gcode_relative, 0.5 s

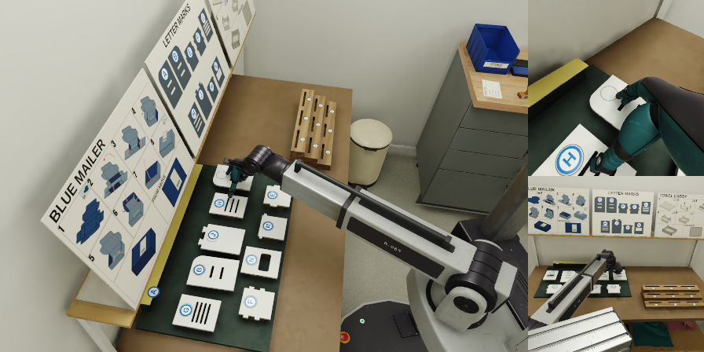R 591 -554 63, 41 12 -90, -11 -98 -18, 93, tips 15 -10 122, 24 104 119, 7 105 122, -8 32 78, -18 32 70. Base. Camera 676 371 1139, -14 -65 -75, -98 19 3

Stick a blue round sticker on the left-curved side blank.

G91 G1 X-25.6 Y9.6 Z-1.1 A0.0 B-2.3 C0.2 S93.1
